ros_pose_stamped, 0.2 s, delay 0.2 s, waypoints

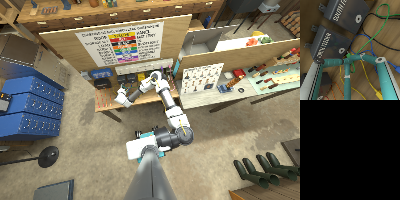R 636 139 82, 76 -4 -65, -65 6 -76, 0, tips 0 2 194, 8 2 197, -8 -4 197. Base. Camera 40 -16 1049, 36 -9 -93, -24 -97 0
pose: {position: {x: 0.6357, y: 0.1393, z: 0.0823}, orientation: {x: -0.619, y: 0.666, z: -0.299, w: 0.291}}
gripper: {position: 0.0001}
thumb: {thumb_x: 0.0000, thumb_y: 0.0021, thumb_z: 0.1936}
index: {index_x: 0.0077, index_y: 0.0017, index_z: 0.1969}
middle: {middle_x: -0.0082, middle_y: -0.0043, middle_z: 0.1966}
base: {forward: 0.0000, left: 0.0000, turn_left: 0.000}

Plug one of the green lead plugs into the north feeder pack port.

pose: {position: {x: 0.6378, y: 0.1404, z: 0.0824}, orientation: {x: -0.624, y: 0.657, z: -0.306, w: 0.294}}
gripper: {position: 0.0055}
thumb: {thumb_x: 0.0000, thumb_y: 0.0011, thumb_z: 0.1946}
index: {index_x: -0.0062, index_y: -0.0033, index_z: 0.1919}
middle: {middle_x: 0.0063, middle_y: -0.0034, middle_z: 0.1917}
base: {forward: 0.0000, left: -0.0004, turn_left: 0.000}
